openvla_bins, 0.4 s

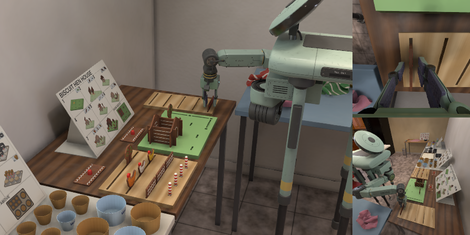R 166 -75 2123, 4 81 59, -96 -13 25, 33. Base. Camera 926, 1 -89 -45

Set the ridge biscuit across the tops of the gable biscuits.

128 127 127 128 128 128 95 128 128 128
